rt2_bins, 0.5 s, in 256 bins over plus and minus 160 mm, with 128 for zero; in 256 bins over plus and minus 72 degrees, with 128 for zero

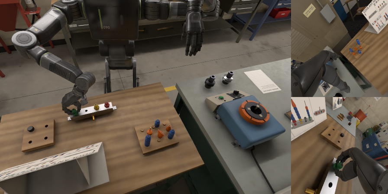R 470 -211 900, 0 1 -100, 21 -98 -1, 20, tips 13 29 124, 24 64 125, 6 64 125, -10 41 58, -21 41 53. L 335 351 1223, 0 0 -100, -100 0 0, 96, tips 15 12 123, 21 -106 124, 4 -106 125, -13 -107 122, -28 -104 102. Base. Camera 967 97 1640, -62 9 -78, 7 100 6

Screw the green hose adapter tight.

0 130 128 128 127 127 24 241 128 129 127 128 127 128 128 126 127 128 129 127 128 128 127 128 128 128 128 128 128 0 128 128 128 128 128 128 128 128 128 128 128 128 128 128 128 128 128 128
